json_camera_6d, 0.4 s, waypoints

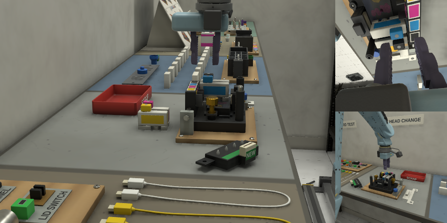R 87 -104 949, 0 96 27, -99 -4 13, 29. Base. Camera 1141, -1 -96 -27
{"arm": {"position": [0.087, -0.104, 0.949], "rotation": [-0.138, 0.270, -0.953, -0.990, -0.039, 0.133], "gripper": 0.029}, "base": [0.000, 0.000, 0.000]}

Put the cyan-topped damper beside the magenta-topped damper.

{"arm": {"position": [0.089, -0.073, 0.958], "rotation": [-0.139, 0.272, -0.952, -0.990, -0.033, 0.135], "gripper": 0.029}, "base": [0.000, 0.000, 0.000]}
